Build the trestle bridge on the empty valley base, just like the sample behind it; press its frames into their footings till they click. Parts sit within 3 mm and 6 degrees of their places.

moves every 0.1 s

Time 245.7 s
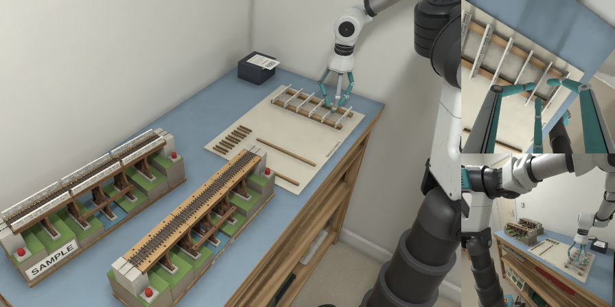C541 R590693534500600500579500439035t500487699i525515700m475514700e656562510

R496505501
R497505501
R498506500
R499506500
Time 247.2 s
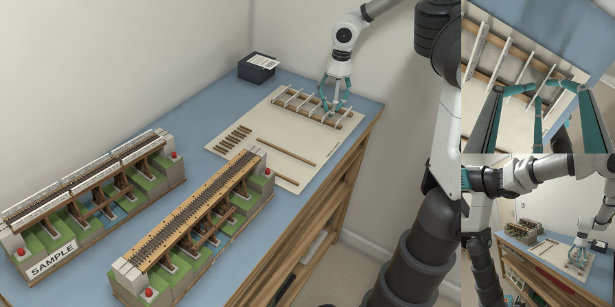C541 R590698534500600500579500439027t500490700i522513700m479512700e653565512

Rt500508498i495497500m505497500
Rt500507498i495497499m505497500
Ri495497500m505497500
Rt500504499i495497500m505497500
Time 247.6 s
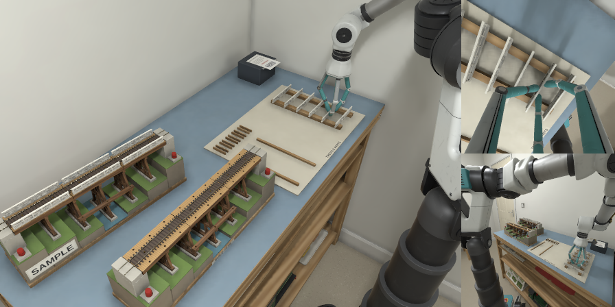C541 R590698534500600500579500439016t500496698i517510700m484510700e653565512

Rt500505498i496497500m505496499
Rt500507498i495496499m506494498
Ri495494499m505493498
Rt500507498i495493498m505492498
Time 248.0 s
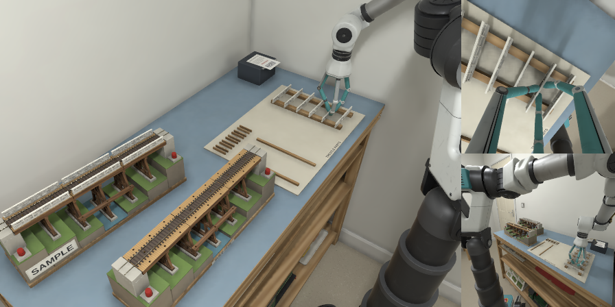C541 R590698534500600500579500439012t500497698i514509700m486509700e653565512

Rt500508497i495492498m504491498
hold
hold
R499493499e502504499
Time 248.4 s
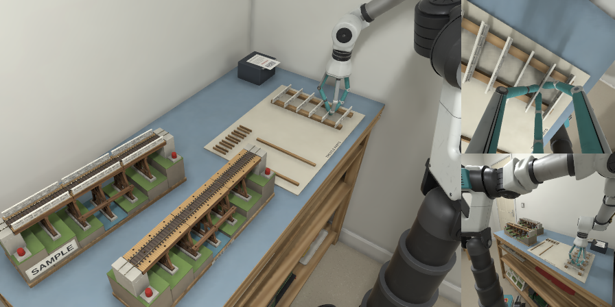C541 R590698534500600500579500439010t500497699i513508700m487508700e653565512

R498486498
R495478494
R491472488
R482470478
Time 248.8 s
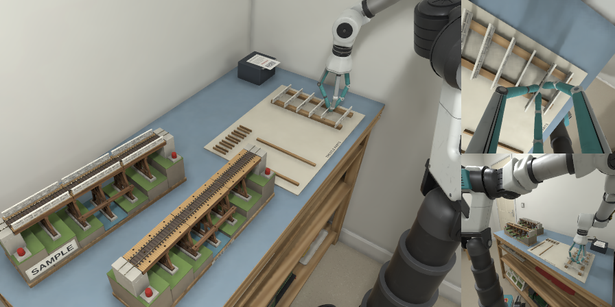C541 R589693533500600500579500439010t500497699i512508700m487508700e655563511

R473470467499500499500e491492504
R464473457e486495508
R458475449e477499513
R454476445e471502516
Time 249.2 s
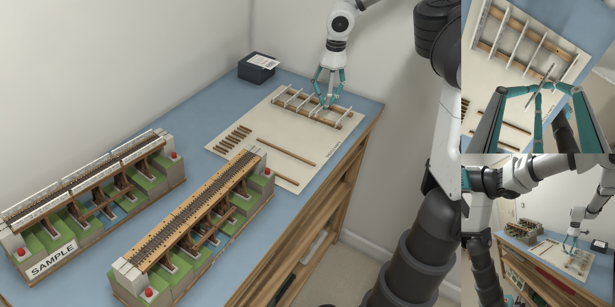C541 R579684522500600500579500439010t500497699i512508700m487508700e652560512

R452476443e467505518
R452476443e463509519
R453477443e458512519
R453476443499500499500e454515520
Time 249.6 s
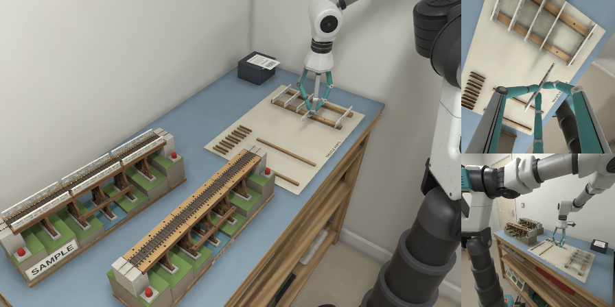C541 R564677505501600500579499439010t500497699i512508700m487508700e641561518

R453477442e449518520
R453476442e445521519
R453476443
R453476443
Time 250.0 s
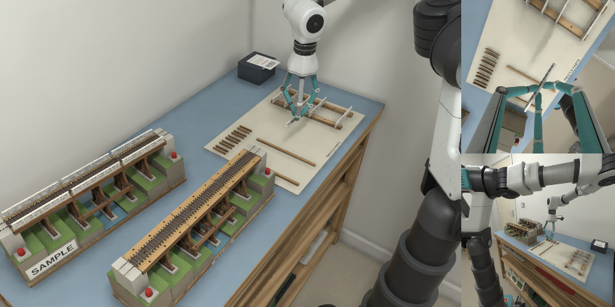C541 R549669487501600499579498439010t500497699i512508700m487508700e623568524

R453476443
R453477442499499499500
R453478442
R453481441
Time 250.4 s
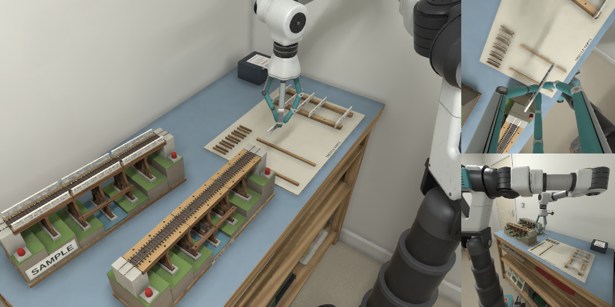C541 R534662469502600499579497439010t500497699i512508700m487508700e599575526

R452484441
R452489440
R452493440
R452496440499500500500
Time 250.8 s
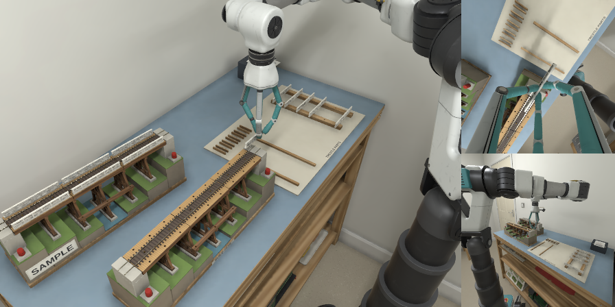C541 R518659451503600498580497440010t500497699i512508700m487508700e572583521

R453498440e430516464
R453498441e433512459
R453498440e438509458
R453498440
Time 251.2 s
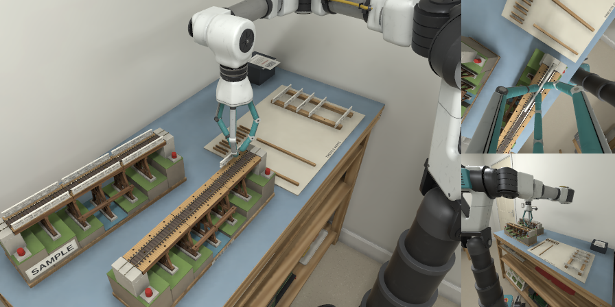C541 R503658433504600497580495440010t500497699i512508700m487508700e548588508

R453498440
R453498440
R453498441499500500500
R452498441
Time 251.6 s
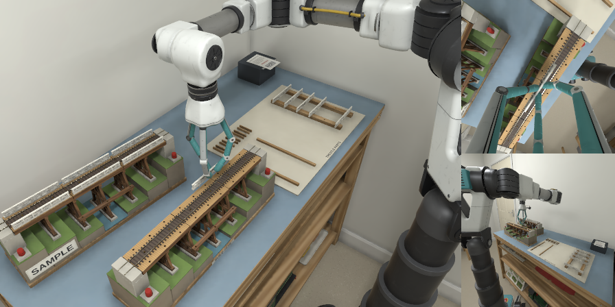C541 R487658414504600497580495440010t500497699i512508700m487508700e530590491

R452499441
R453499441
R454499441
R456498444
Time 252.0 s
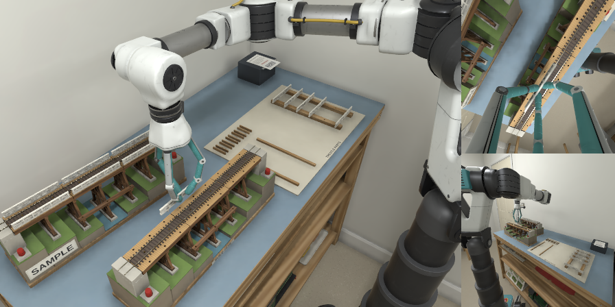C541 R471658396505600497579494440010t500497699i512508700m487508700e518591471

R460499449
R466501457
R473504465
R482507476
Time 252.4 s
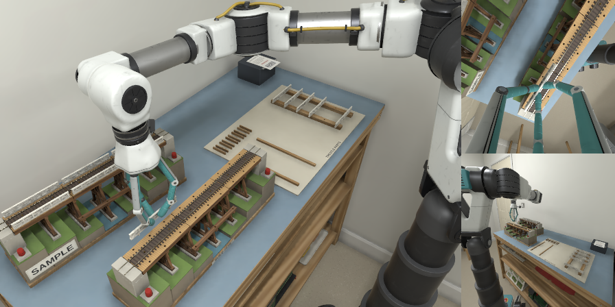C541 R459659381505600497580494440010t500497699i512508700m487508700e511590453

R490509486
R496507493
R500504497
hold
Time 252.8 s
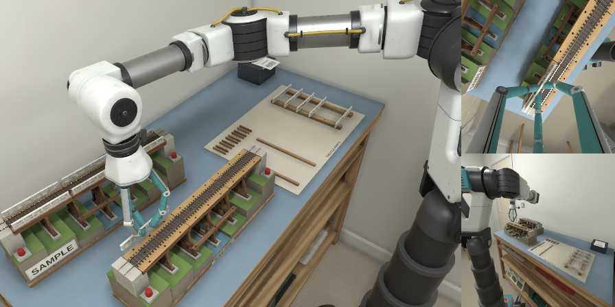C541 R456661378504600497580495440010t500497699i512508700m487508700e510591449

hold
R501499499500500500500
hold
R501499499
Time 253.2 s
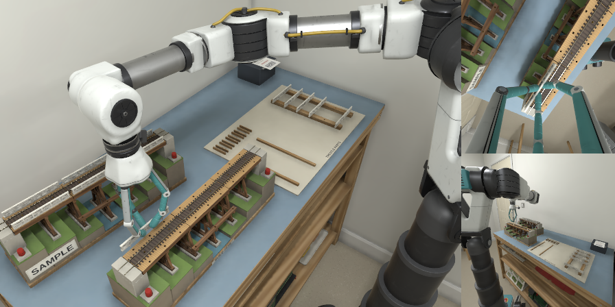C541 R456662378504600496580495440010t500497699i512508700m487508700e510591449

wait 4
R503499500
R504499500
hold
hold
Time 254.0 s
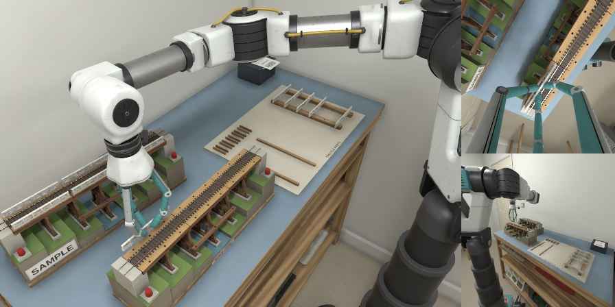C541 R457662378504600496580495440010t500497699i512508700m487508700e511591449

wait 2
R502500498500499499500
R502501497500497497500
R502502497
R502502498
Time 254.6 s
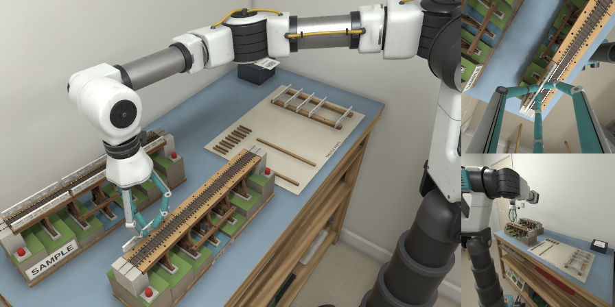C541 R457662377506600496581493441010t500497699i512508700m487508700e510591448

R502502499
R502502499
hold
R501502499
